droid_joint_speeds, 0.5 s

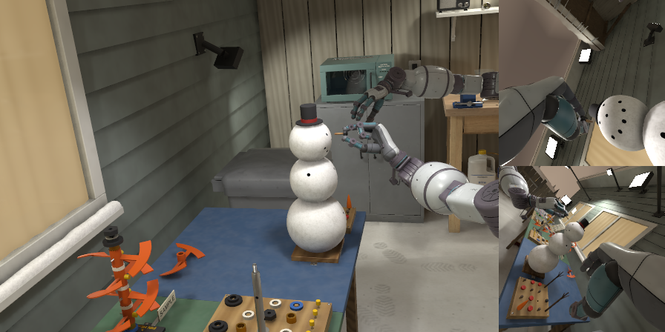R joints 50 67 -30 100 116 -45 -63, 719 -344 357, 46 32 -83, 33 80 49, 78, tips 21 9 153, 30 107 154, 6 107 154. L joints 65 51 -77 118 -79 -66 69, 717 145 432, 93 27 24, 2 64 -77, 4, tips 21 -41 153, 24 -76 155, 8 -55 79. Torso joints 535. Base. Camera 484 1828 914, 31 -90 -32, -95 -30 -10

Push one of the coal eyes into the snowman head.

[0.00, 0.00, 0.00, 0.00, 0.00, 0.00, 0.00, 0.34, 0.000, 0.000, 0.000, 0.000, 0.000, 0.000, 0.000, 0.000, 0.000, 0.00, -0.01, 0.01, -0.02, -0.01, 0.00, 0.02, 1.00, 0.000, 0.000, 0.000, 0.000, 0.000, 0.000, 0.000, 0.000, 0.000, 0.000, 0.000, 0.000, 0.000]
